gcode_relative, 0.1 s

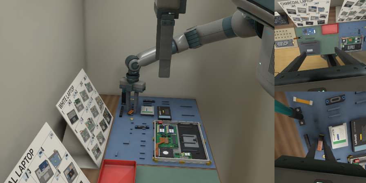R 564 -544 19, 0 0 -100, -91 40 0, 29. L 486 192 513, 0 0 -100, 0 -100 0, 128. Base. Camera 550 908 736, -1 -92 -39, -100 -1 3

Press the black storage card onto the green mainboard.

G4 P0
